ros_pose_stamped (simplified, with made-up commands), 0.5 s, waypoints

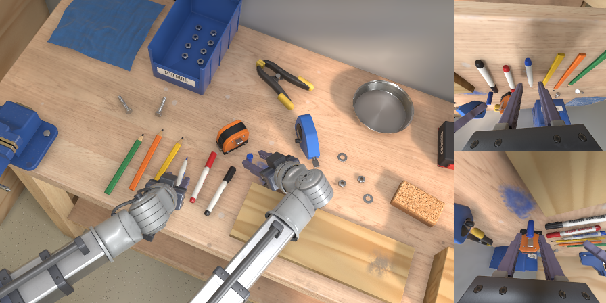R 742 -246 55, 40 58 -71, -82 57 0, 36. L 632 -95 43, 64 6 -77, -9 100 0, 31. Camera 216 -317 1162, 42 11 -90, 36 -93 5
right_pose: {position: {x: 0.7418, y: -0.2462, z: 0.0554}, orientation: {x: -0.428, y: 0.820, z: 0.177, w: 0.336}}
right_gripper: {position: 0.0357}
left_pose: {position: {x: 0.6325, y: -0.0950, z: 0.0426}, orientation: {x: -0.043, y: 0.939, z: 0.018, w: 0.341}}
left_gripper: {position: 0.0314}

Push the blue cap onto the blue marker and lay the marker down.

right_pose: {position: {x: 0.7524, y: -0.2310, z: 0.0229}, orientation: {x: -0.445, y: 0.852, z: 0.128, w: 0.244}}
left_pose: {position: {x: 0.6373, y: -0.0942, z: 0.0159}, orientation: {x: -0.045, y: 0.968, z: 0.012, w: 0.246}}
